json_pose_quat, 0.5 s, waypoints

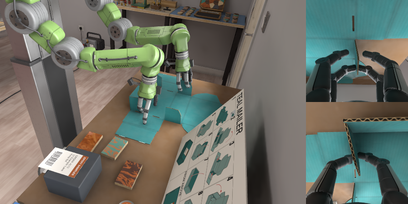R 469 -86 16, -3 1 -100, -1 100 1, 0, tips 15 -6 146, 18 8 143, -18 66 147, -18 -68 146. L 589 142 47, 26 0 -96, 0 100 0, 31, tips 19 20 140, 18 -27 146, -18 -7 135, -18 7 135. Base. Camera 709 -793 593, -24 78 -58, 94 33 6
{"right": {"position": [0.469, -0.086, 0.016], "rotation": [0.013, 0.003, -1.000, -0.003], "gripper": 0.000, "thumb": [0.015, -0.006, 0.146], "index": [0.018, 0.008, 0.143], "middle": [-0.018, 0.066, 0.147], "ring": [-0.018, -0.068, 0.146]}, "left": {"position": [0.589, 0.142, 0.047], "rotation": [0.132, 0.001, 0.991, 0.000], "gripper": 0.031, "thumb": [0.019, 0.020, 0.140], "index": [0.018, -0.027, 0.146], "middle": [-0.018, -0.007, 0.135], "ring": [-0.018, 0.007, 0.135]}, "base": [0.000, 0.000, 0.000]}

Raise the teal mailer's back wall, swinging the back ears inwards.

{"right": {"position": [0.467, -0.087, 0.002], "rotation": [0.023, 0.003, -1.000, 0.003], "thumb": [0.016, 0.005, 0.141], "index": [0.018, -0.003, 0.138], "middle": [-0.018, 0.055, 0.150], "ring": [-0.018, -0.060, 0.148]}, "left": {"rotation": [0.131, 0.001, 0.991, 0.001], "gripper": 0.033, "thumb": [0.019, 0.021, 0.140], "index": [0.018, -0.029, 0.147], "middle": [-0.018, 0.004, 0.130], "ring": [-0.018, -0.004, 0.130]}, "base": [0.001, 0.000, -0.001]}
